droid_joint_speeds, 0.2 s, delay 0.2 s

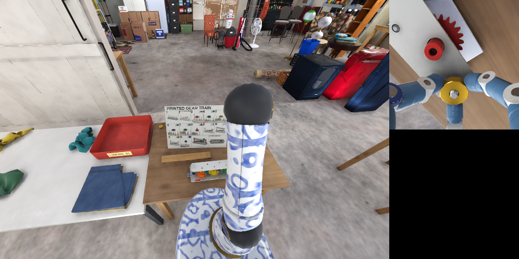R joints -12 24 -46 131 30 35 8, 358 -161 116, 0 -1 -100, 44 -90 1, 24, tips 0 -20 147, 18 10 147, -16 10 146. Torso joints 595. Base. Camera 20 143 779, 67 -8 -73, -11 -99 0

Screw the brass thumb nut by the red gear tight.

[-0.36, 0.26, -0.48, -0.01, 0.43, 0.22, 1.71, 0.93, 0.000, 0.000, 0.000, 0.000, 0.000, 0.000, 0.000, 0.000, 0.000, 0.000, 0.000, 0.000, 0.00]
